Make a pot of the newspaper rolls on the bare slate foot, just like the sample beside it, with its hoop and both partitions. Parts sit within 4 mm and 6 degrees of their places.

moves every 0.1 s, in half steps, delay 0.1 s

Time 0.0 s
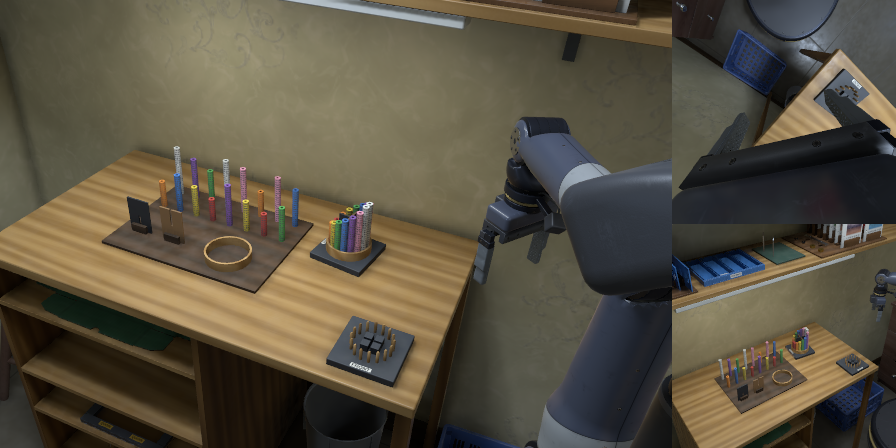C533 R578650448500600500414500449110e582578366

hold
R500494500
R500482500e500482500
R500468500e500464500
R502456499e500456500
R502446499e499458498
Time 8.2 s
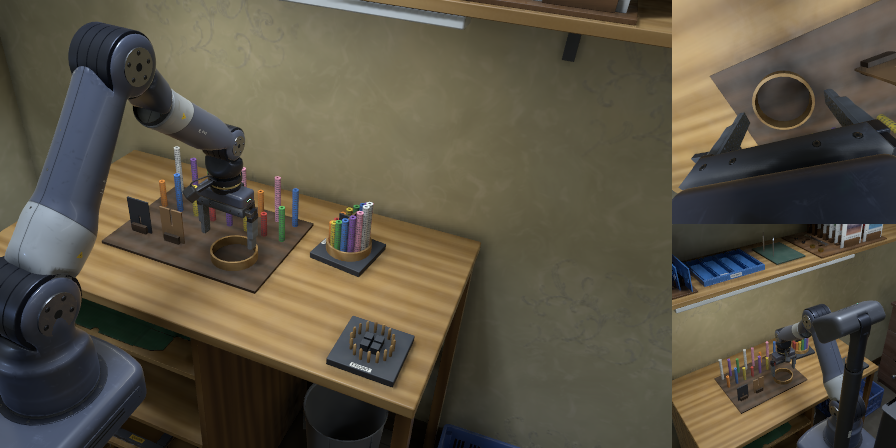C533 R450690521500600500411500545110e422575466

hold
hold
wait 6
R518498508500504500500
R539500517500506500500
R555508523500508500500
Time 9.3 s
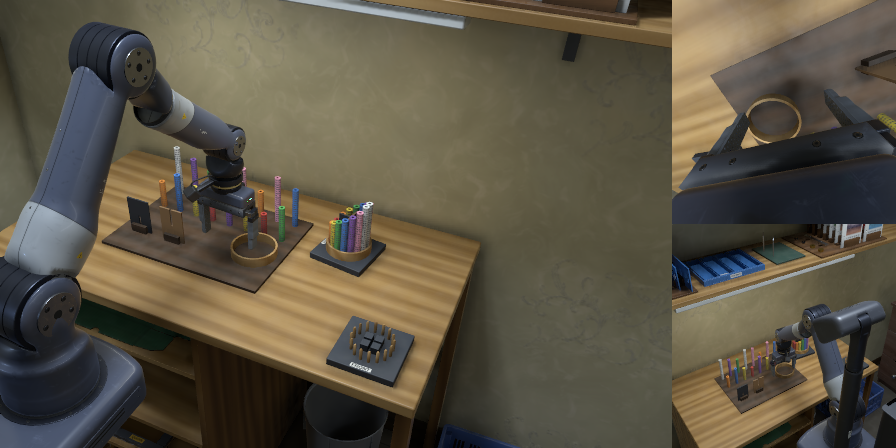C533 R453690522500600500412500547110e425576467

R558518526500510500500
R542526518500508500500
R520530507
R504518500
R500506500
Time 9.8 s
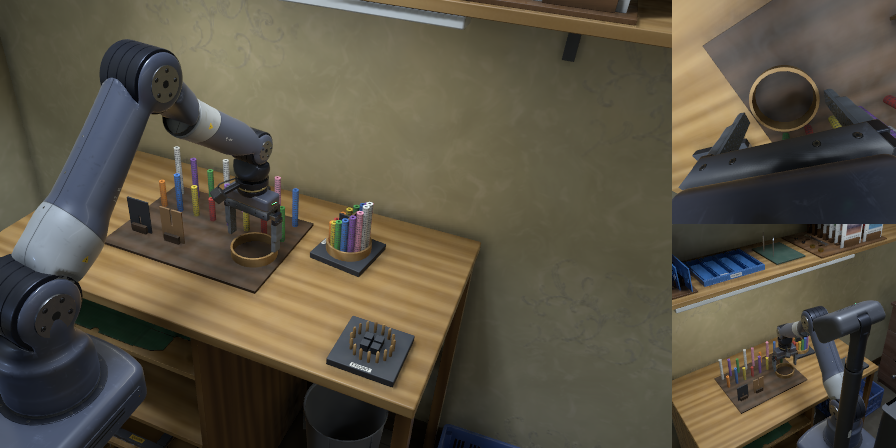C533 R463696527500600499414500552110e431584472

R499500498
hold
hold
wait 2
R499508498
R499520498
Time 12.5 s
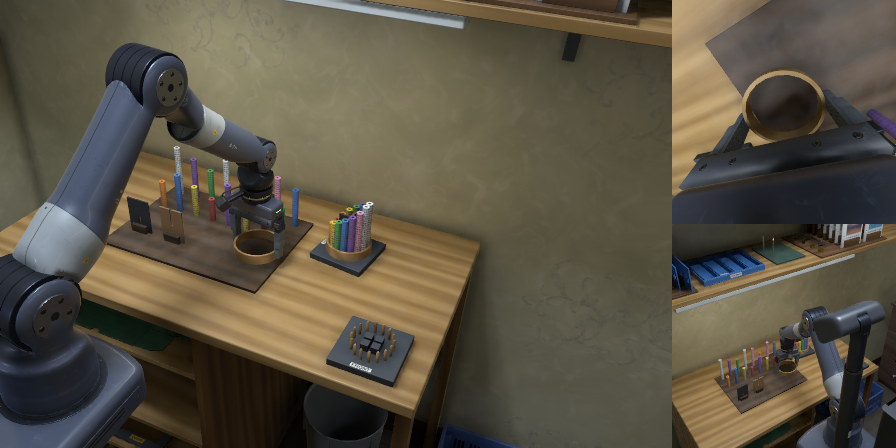C533 R468698522500600500414500552103e434583470

R564484424
R566484422
R567484421
R566484422500498500500
R567484421
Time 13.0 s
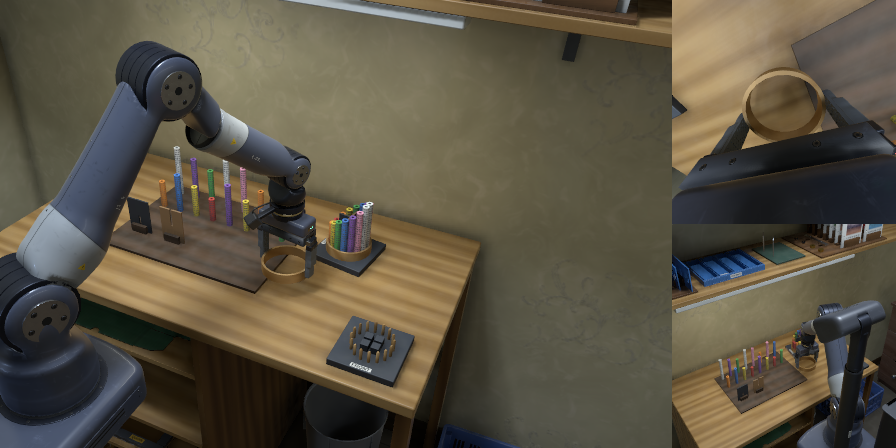C533 R486694501499600500414499551103e441579458

R568482423
R568484423
R566484422
R566484422
R566486424
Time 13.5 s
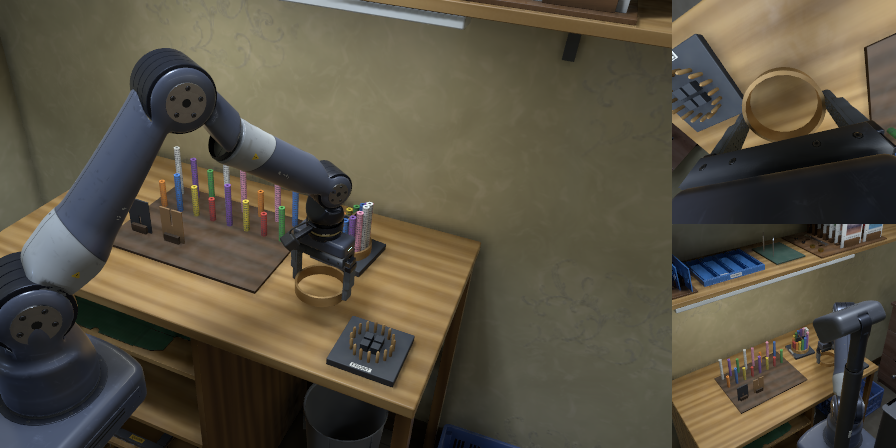C533 R505689480499600500414499551103e449578446

R566488424
R566492424
R564498424
R555506433
R545510445
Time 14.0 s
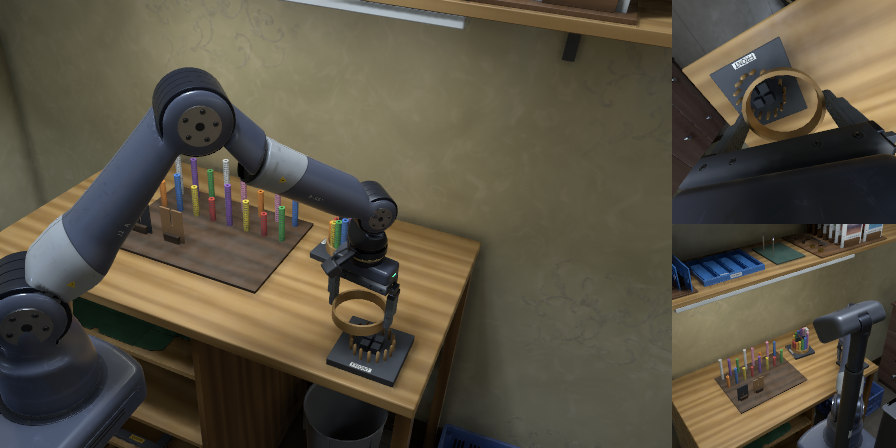C533 R523688459499600500414499551103e458582437

R526516468
R512518487
R503514497
R499504498
hold
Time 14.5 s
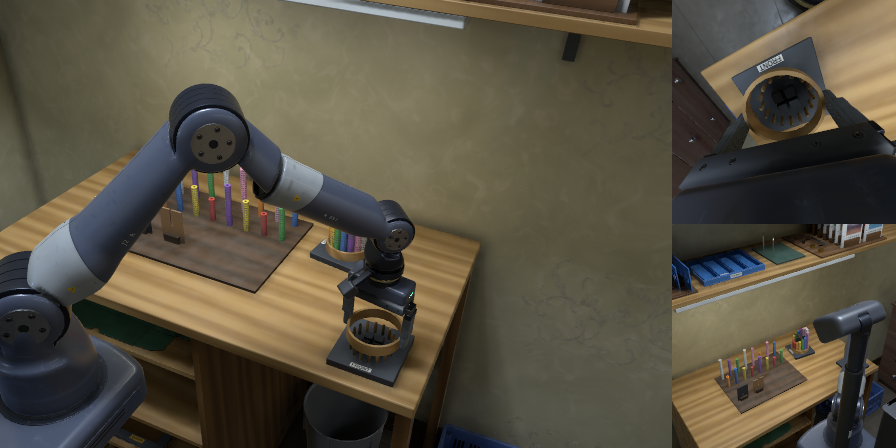C533 R526692455499600500414499551103e461585435

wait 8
R498498501
hold
R498498501500498500500
hold
hold
R496510501
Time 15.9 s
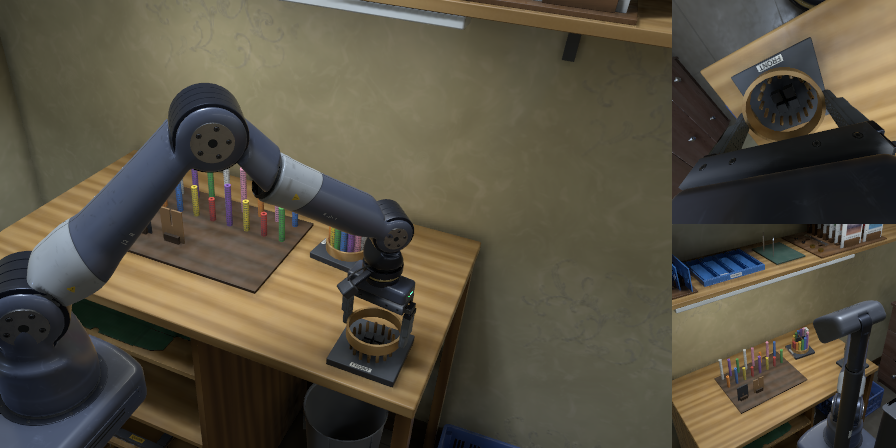C533 R526692455499600500414499550103e461585435

R495522504
R495530504
R496532501
R497526499
R497514499
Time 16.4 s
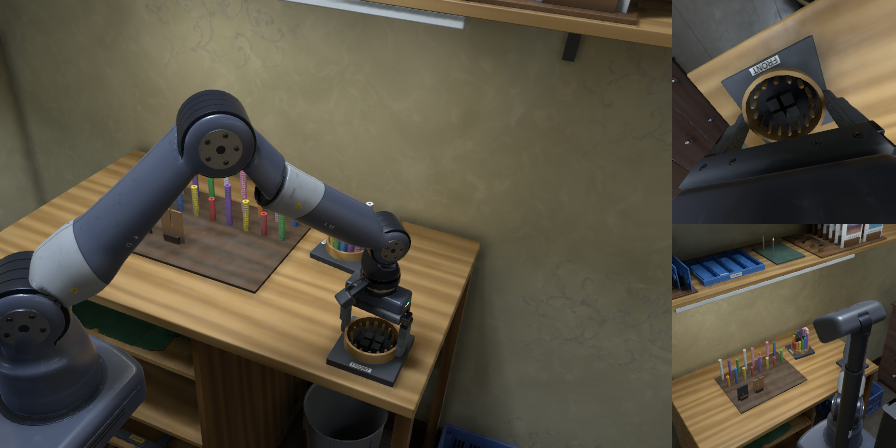C533 R526699456499600500414499550103e464588437

R499506498
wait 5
R500500500
hold
hold
hold
R500500500500500500507
hold
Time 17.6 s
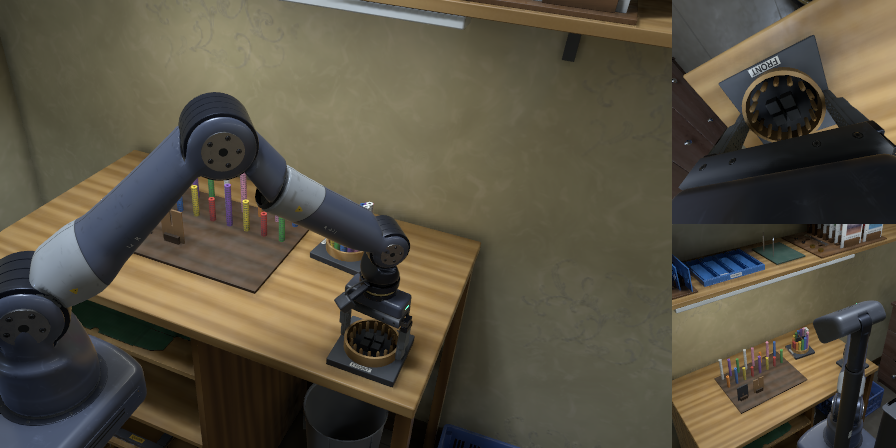C533 R526700456500600500414500550107e464589437

hold
hold
R497494499
R497478499
R495460504500500500460
R484448524500500500460
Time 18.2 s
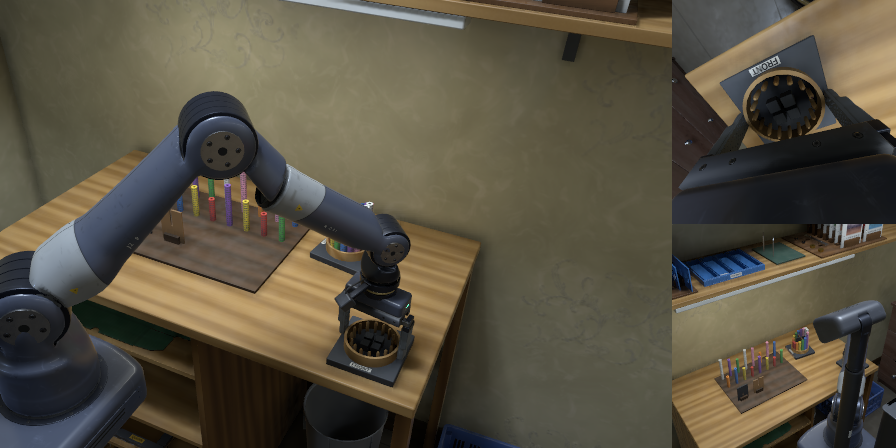C533 R526697456499600500414500550110e462587436

R468444549500500500460
R453456571500500500460
R443470583500500500460
R439478589500498500460
R440480591500498500460
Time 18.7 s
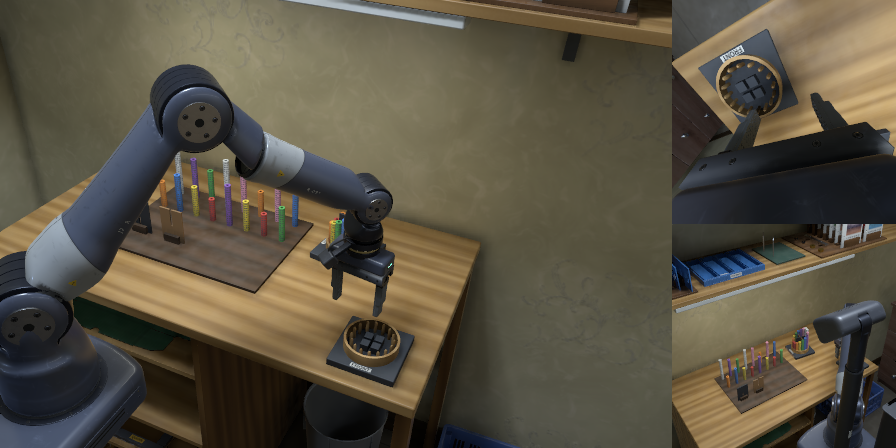C533 R515686473500600499413500550066e452580444

R438482592501498502466
R439482589
R439480589
R439480589
R439482589
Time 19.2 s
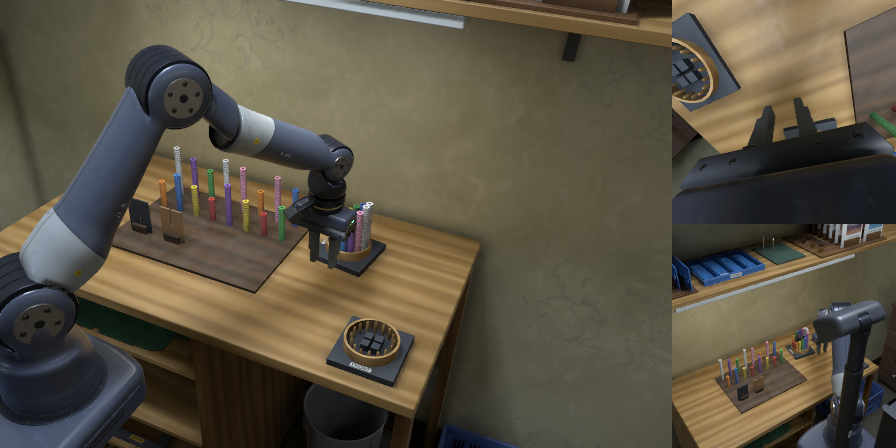C533 R498681498499600499413500549027e443578454

R440482591
R439482589502498499500
R440480587
R441480589
R441484589
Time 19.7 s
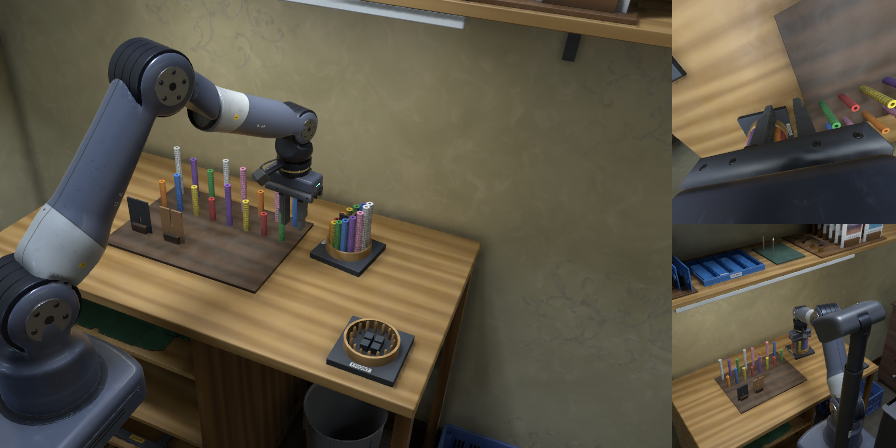C533 R482676523500600500412500548027e435580465

R442498586
R443512583500498500500
R456534563
R471546540
R486542519
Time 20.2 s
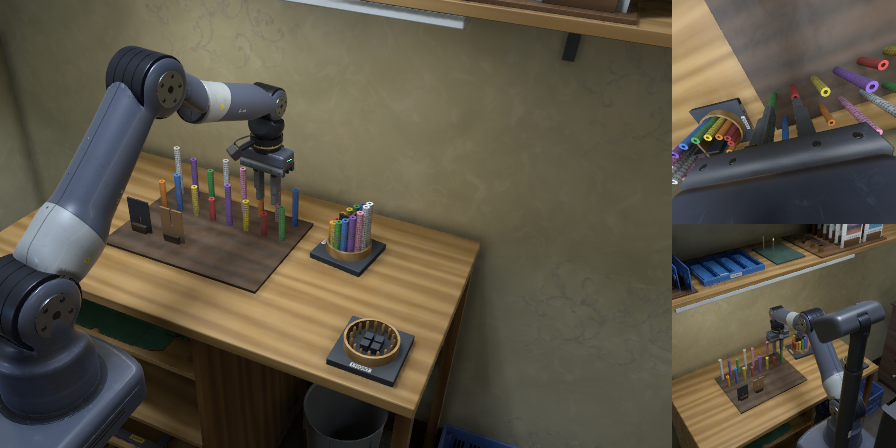C533 R468680544500600499412501548027e431589478

R494530507
R500514500
hold
hold
hold
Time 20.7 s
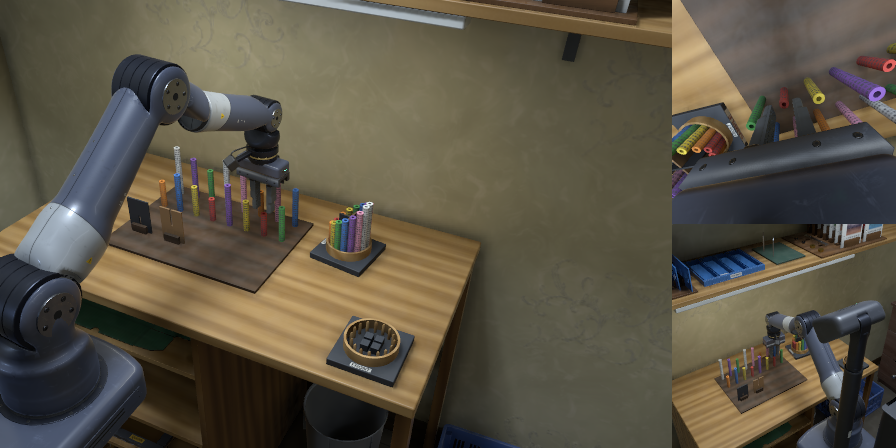C533 R467686546500600500412500548027e431591479

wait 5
R501498497
hold
hold
hold
R499510498
R499522498
R499526498
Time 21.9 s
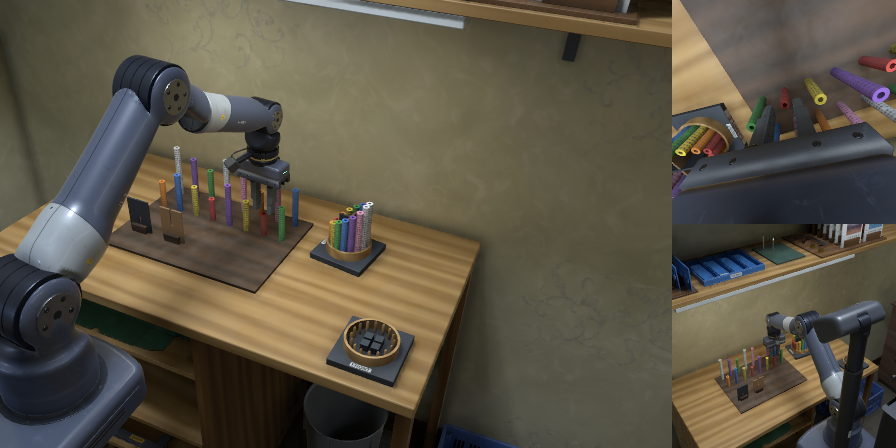C533 R467688546500600500412500548027e432592480

R499520498
R499512498
hold
hold
R501498497500500500484
hold
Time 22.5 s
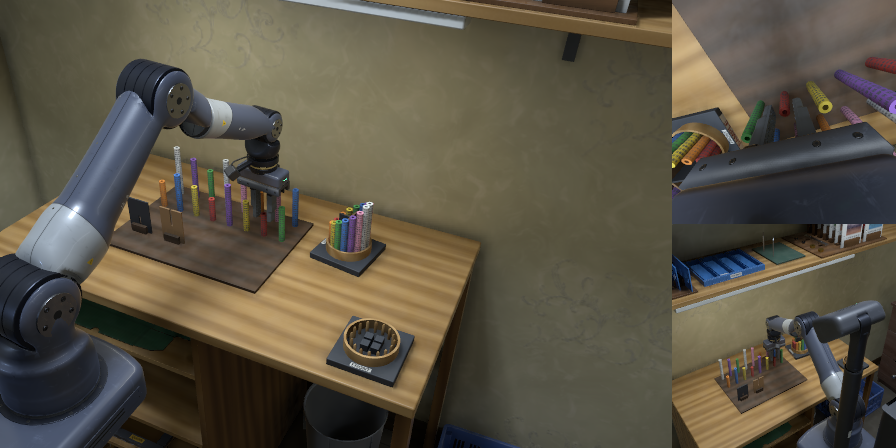C533 R467691546500600500412500548027e432593481

hold
hold
R499496498
R499482498
R499468498500500500497
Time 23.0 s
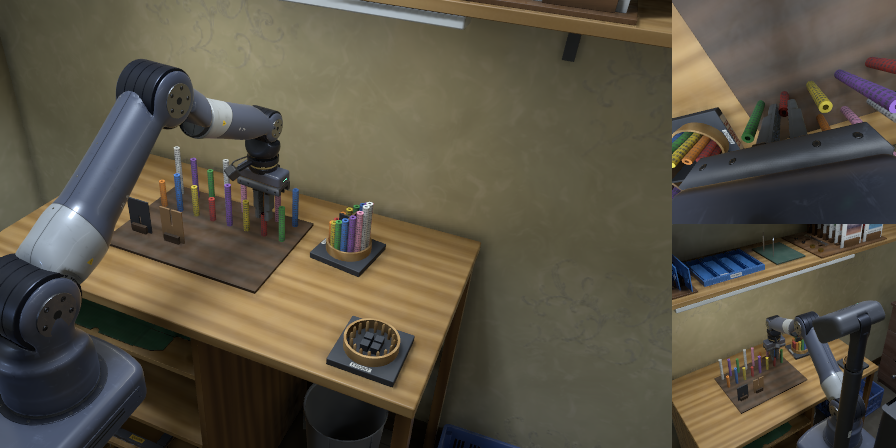C533 R467691546500600500412500548014e432592480

R501462497
R503462497
R507460486
R515460468
R531472442
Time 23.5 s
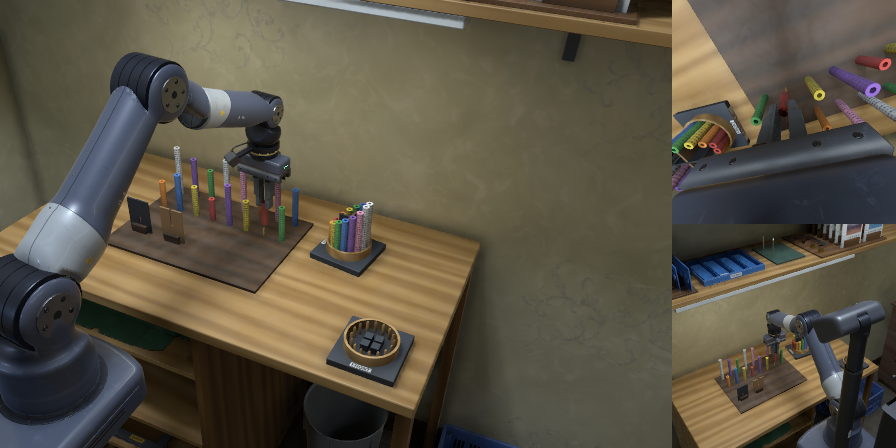C533 R468681544500600500412500548014e431587476

R544488422500498500500
R552496410
R551496408500498500500
R551494408
R552494410500498500500
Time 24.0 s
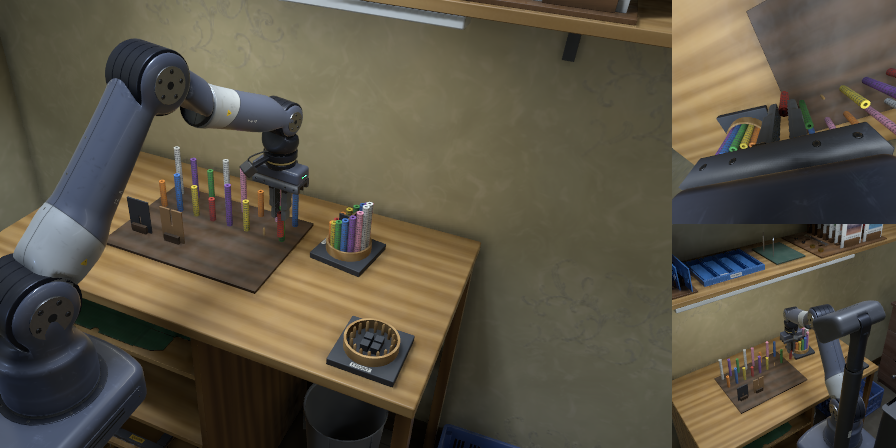C533 R480678522500600500411500546014e436579463

R552496410
R551496408500498500500
R551494406
R551496408
R552496410499498498500
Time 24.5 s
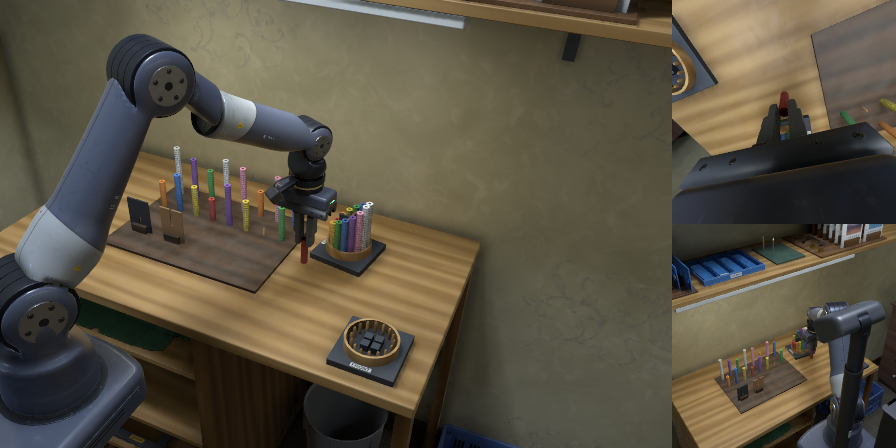C533 R495677497499600500411499545014e441574450

R551496408
R551496408
R551496408498498501500
R550496409
R550498409
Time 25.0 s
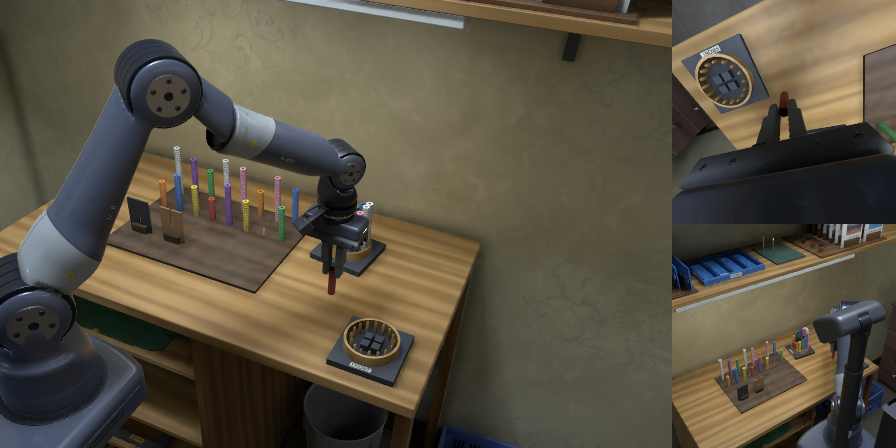C533 R509676472499600500410499543014e446574439

R550500411
R549504413499498498500
R542510423
R537512436
R521516461
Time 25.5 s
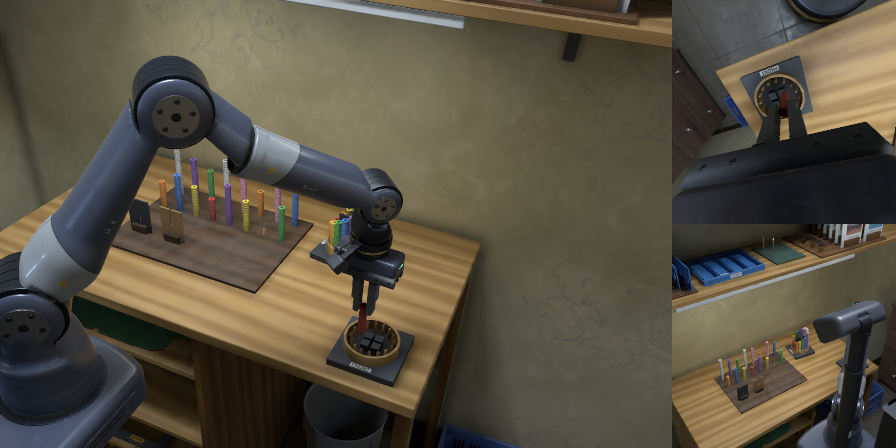C533 R522678449500600500410500543014e453577430

R508520484
R501512497
hold
hold
hold
hold
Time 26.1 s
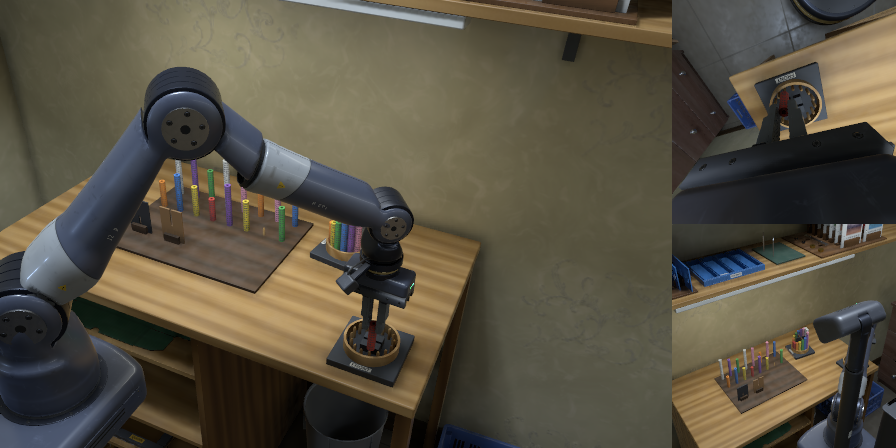C533 R524681446500600500410500543014e455578430

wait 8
R496506500
R495512498
R497514499
R499512498
R498510501
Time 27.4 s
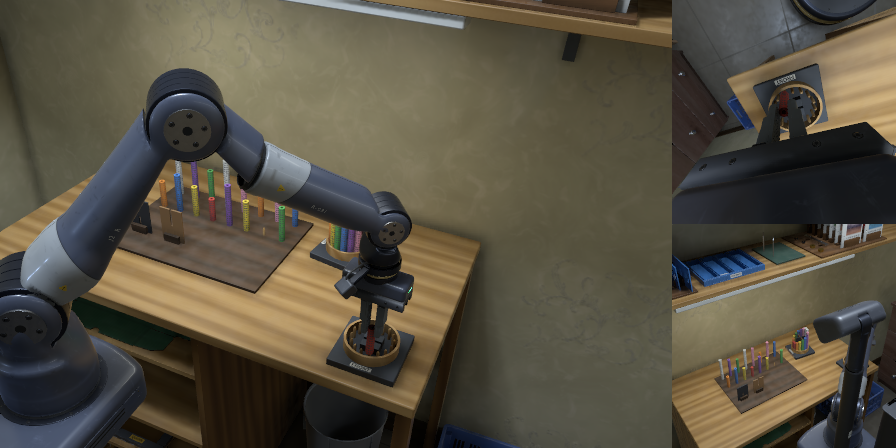C533 R524683446500600500410500543014e456578430

R498508501
hold
R497502499
hold
hold
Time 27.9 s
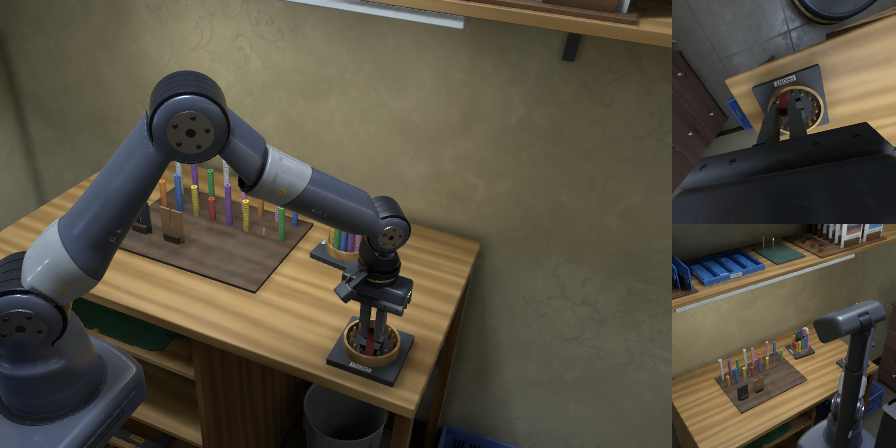C533 R524685446500600500410500543014e457579430

hold
R500510500
R498522501
R498522501
R498514501
R497506499
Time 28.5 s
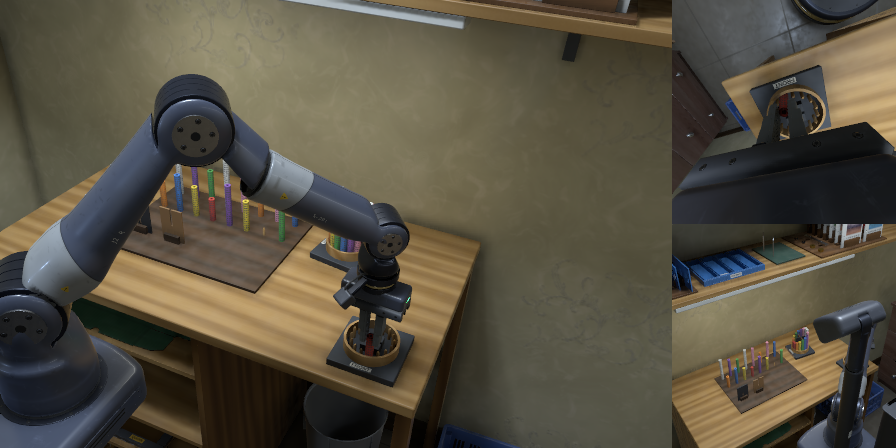C533 R524689446500600500410500543014e458581430

R497502499500500500514
hold
R500500500
hold
R498496501
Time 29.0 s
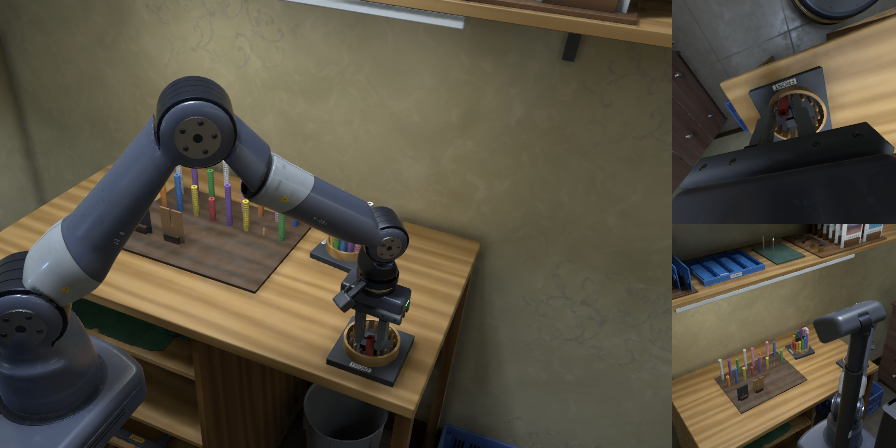C533 R524690446500600500410500543028e459581430

R496482501
R490468506500498500500
R468464523500496500500
R444472544500494500500
R431482564500492500500
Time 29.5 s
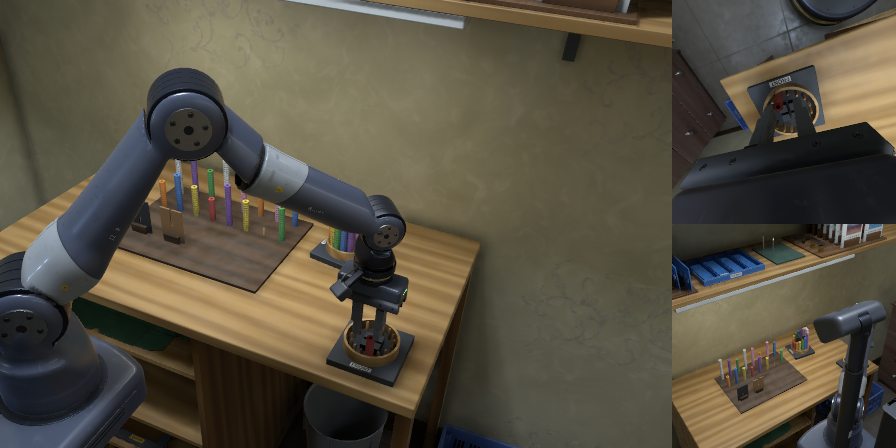C533 R519684450500600500409500541028e452576432

R427490577500490500500
R428496583500490500500
R428500583501490502500
R426500584501490502500
R428498583502490499500
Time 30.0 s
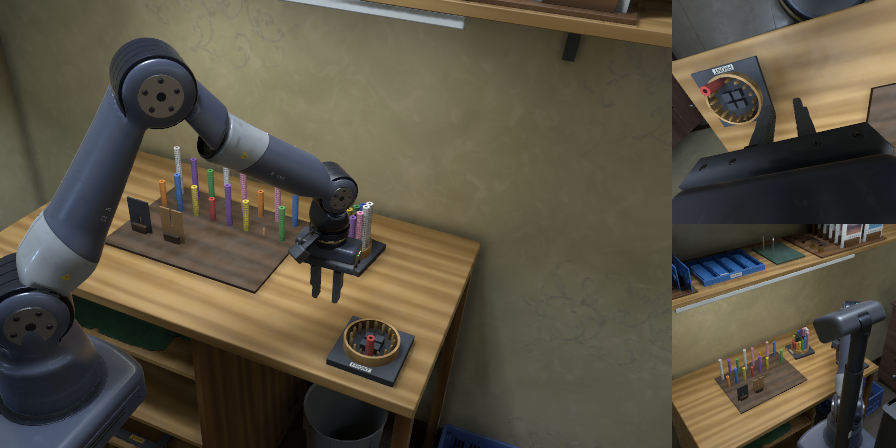C533 R499682471500600499405500532028e441571441

R427500581502490499500
R427500581501490502500
R428498583501490502500
R428498583500490500500
R427500581500490500500
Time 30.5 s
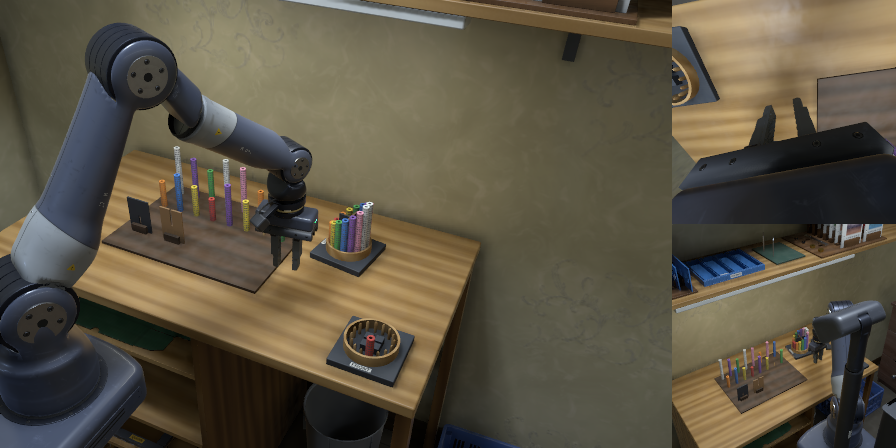C533 R480682494500600499403500523028e432570451

R427500581503490501500
R429500580503490501500
R430500582501490502500
R429500580500490500500
R427498581500490500500
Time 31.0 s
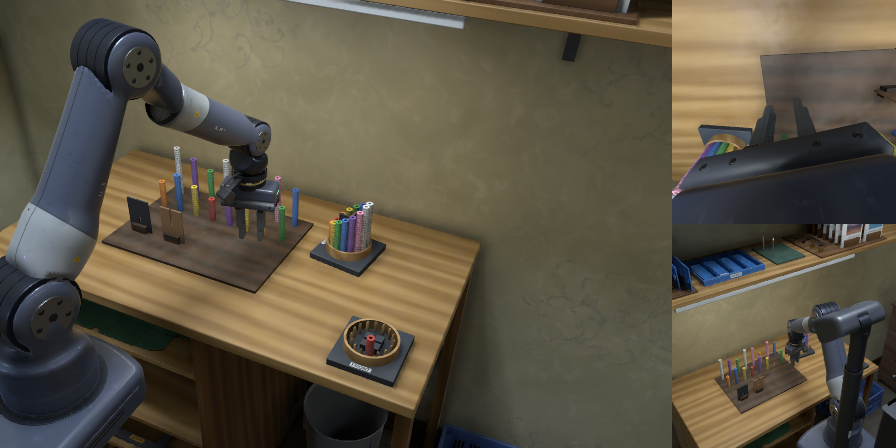C533 R460683517500600499401500513028e424573462

R427498581501490502500
R428500583503490501500
R429500580502490499500
R429500580500490500500
R437500579501490502500
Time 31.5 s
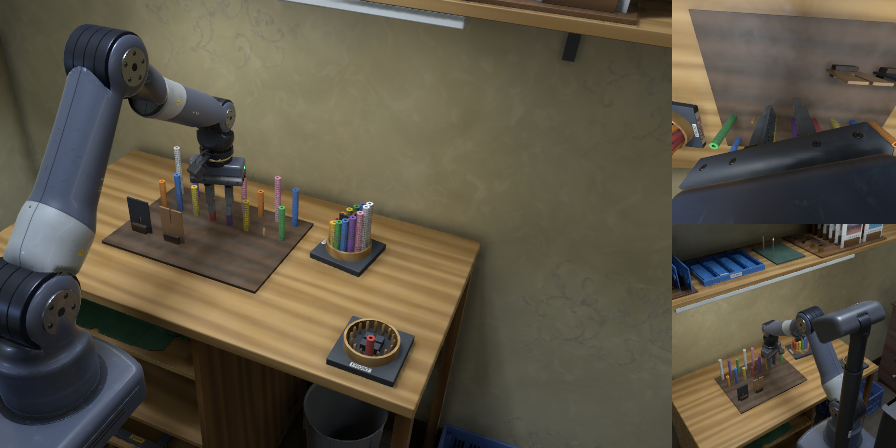C533 R440682540501600499400501504028e416580475

R451500576503492501500
R480500573503492501500
R508502563500492500500
R516512541
R509518518
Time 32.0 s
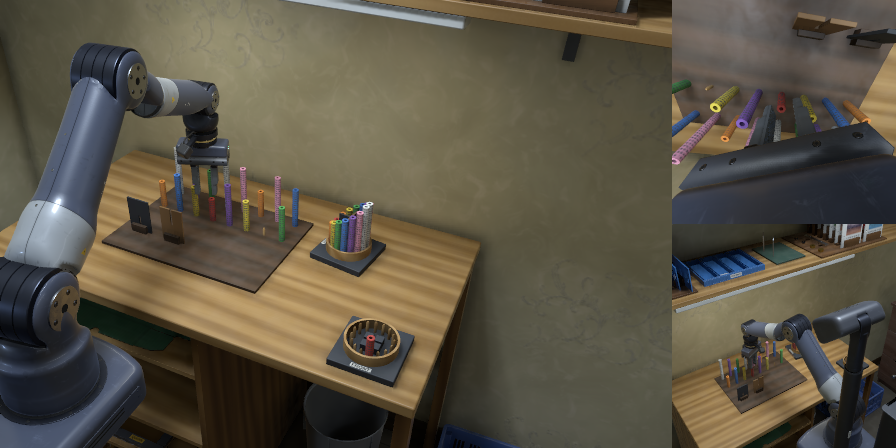C533 R433683559500600499400500496028e415591486

R504512505
hold
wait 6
R501498497
R503498497
hold
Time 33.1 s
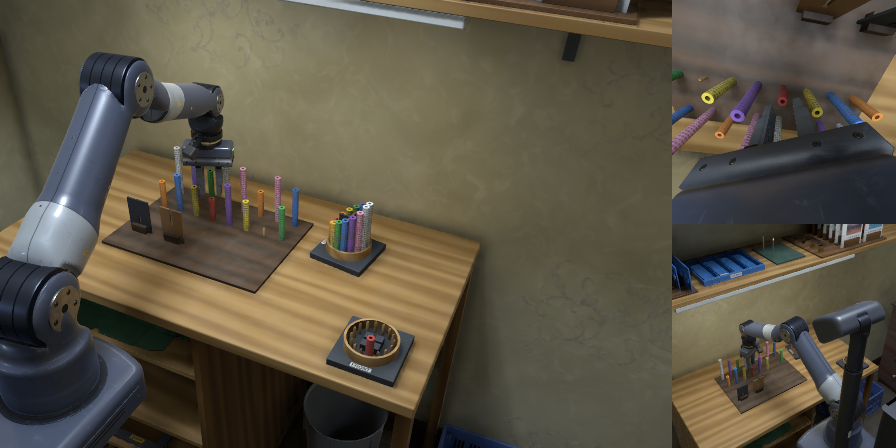C533 R434686561500600499400500496028e415592487

hold
hold
R499508498
R501518497
R501524497
R501522497
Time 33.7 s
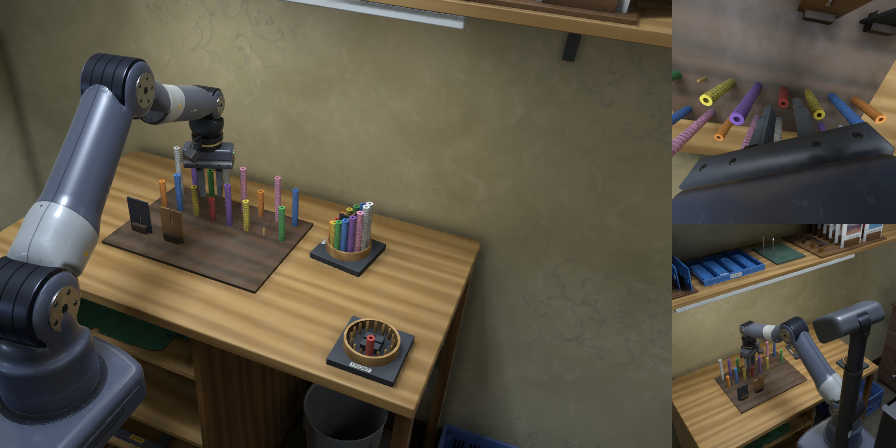C533 R435689561500600499400500496028e416594488

R499512498
hold
hold
R500498496500500500484
hold
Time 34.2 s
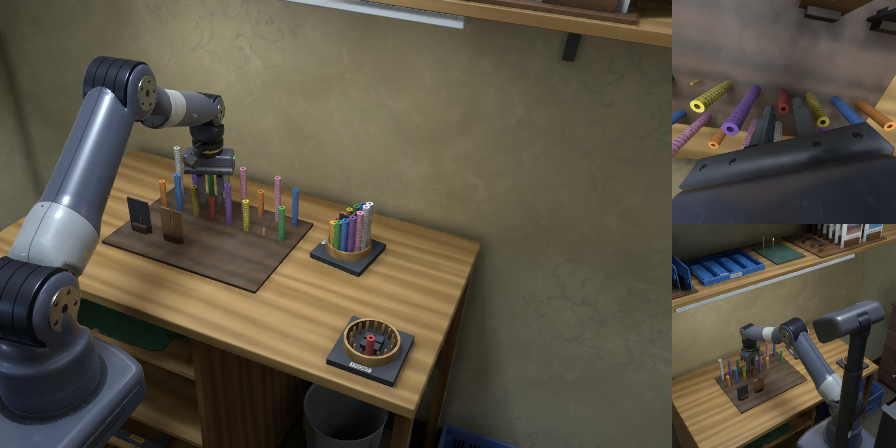C533 R434691561500600499400500496023e416594488

R501498497
hold
R502490499502500499497
R500476500
R499464498
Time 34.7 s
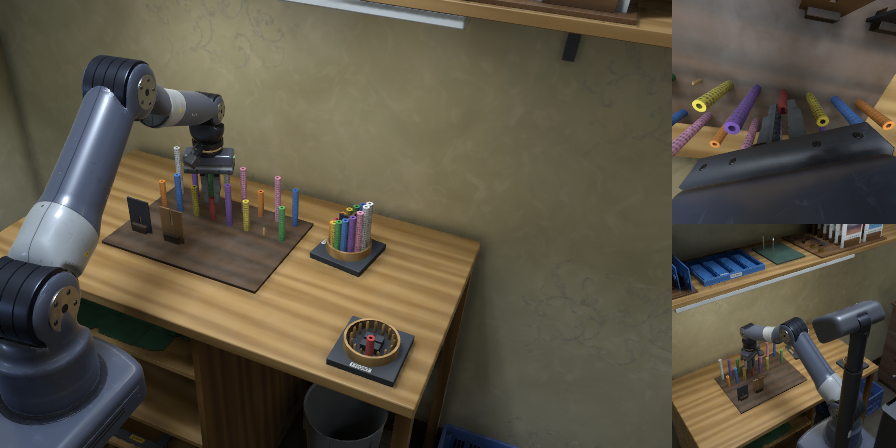C533 R435689561501600500400501496013e416593488

R499460498
R504452494500496500500
R510434483500490500500
R524432462500486500500
R538452435500484500500
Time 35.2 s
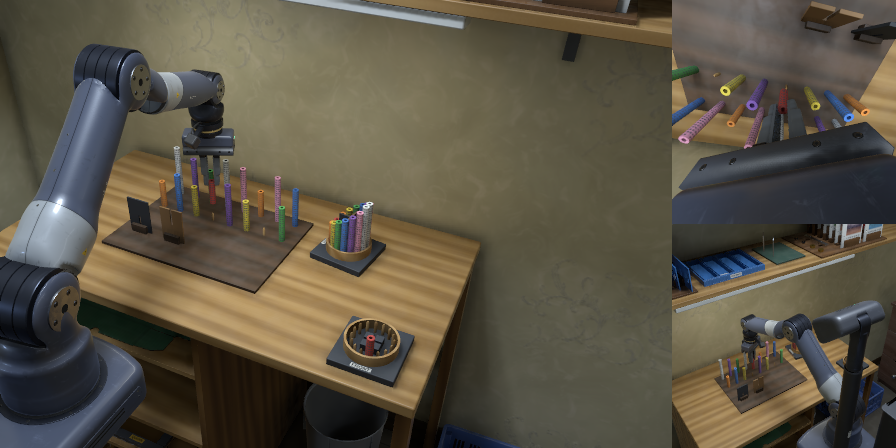C533 R437674557501600500401501490013e415586481

R550476415498482501500
R556494408498480501500
R559502405500480500500
R558504403500482500500
R555504402498482501500
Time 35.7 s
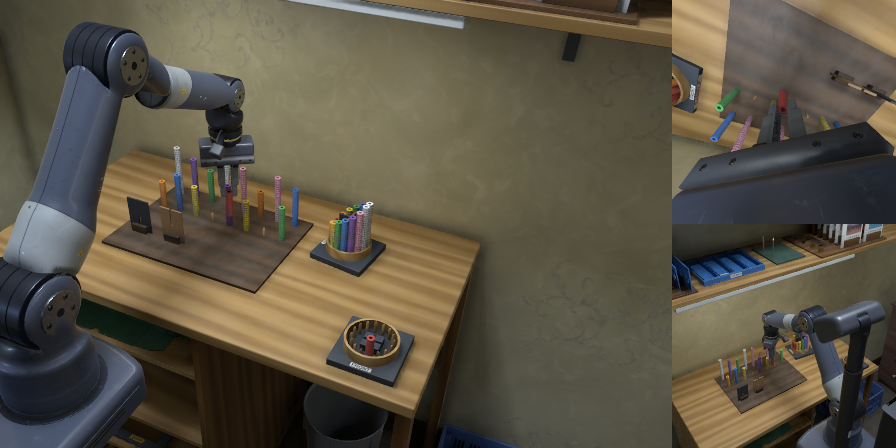C533 R452672532500600500404500472013e420574466

R557504401498482501500
R558504403500482500500
R559504405499482498500
R558504403499482498500
R558504403500480500500
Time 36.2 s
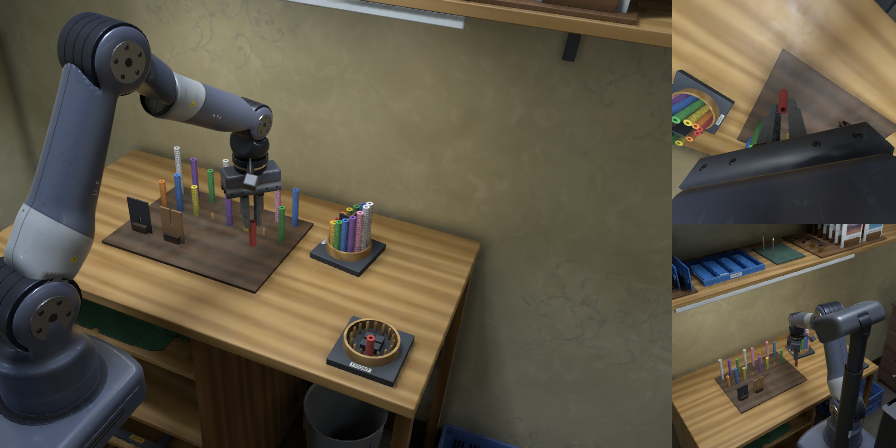C533 R468674506500600500410500456013e425568452

R556504404500480500500
R558504403499482498500
R558504403497482499500
R557504406497482499500
R557506406500482500500
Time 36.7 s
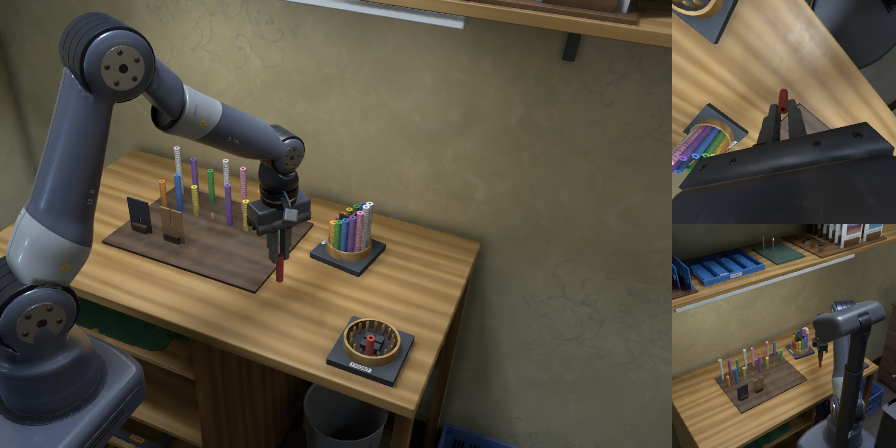C533 R483675480500600499420500440013e430566441

R556506404500480500500
R556506404499480498500
R557504406499482498500
R557504406499482498500
R553504412499482498500
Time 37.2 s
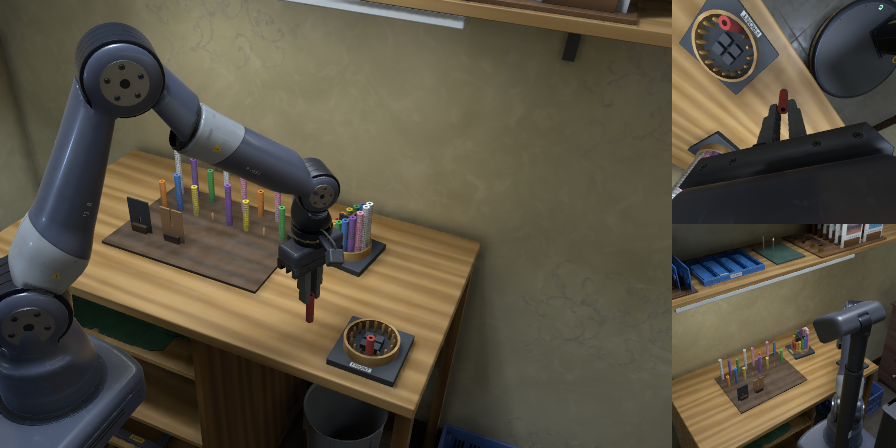C533 R497677456500600500430500428013e436566433

R550504430498486501500
R547504462498490501500
R551502492499492498500
R562502516499496498500
R558508520
